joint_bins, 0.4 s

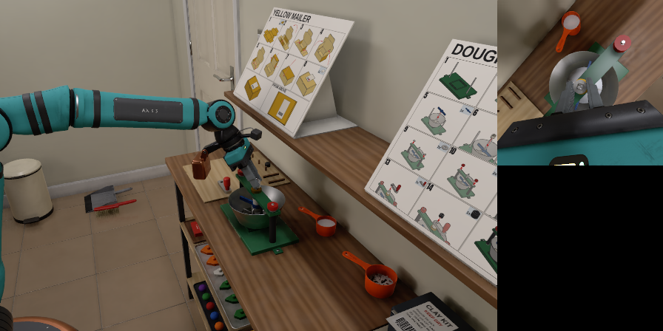R joints -11 11 92 -22 56 -131, 846 83 154, 43 -24 -87, -47 -88 1, 23. Base. Camera 557 -900 722, 23 86 -45, 96 -27 -2

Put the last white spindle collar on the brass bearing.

128 128 130 127 126 129 0 128 128 128
